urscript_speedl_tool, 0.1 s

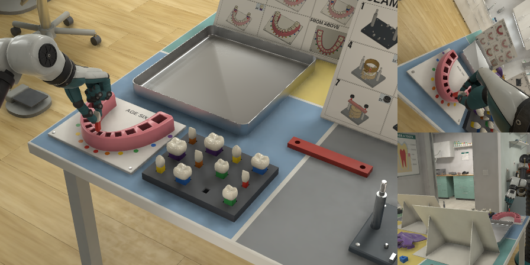R -235 794 1114, 25 96 -12, 42 0 91, 0, tips 15 36 124, 16 58 125, 7 45 63, -10 42 56, -22 42 51. Base. Camera 884, -1 60 80, 100 2 0

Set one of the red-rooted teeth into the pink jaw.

speedl(in_tool([0.004, 0.005, 0.007, -0.22, -0.05, 0.06]), a=5)
rq_move(255)
set_thumb([0.000, 0.000, 0.000])
set_index([0.000, 0.000, 0.000])
set_middle([0.000, 0.000, 0.000])
set_ring([0.000, 0.000, 0.000])
set_little([0.000, 0.000, 0.000])
set_base([0.000, 0.000, 0.00])
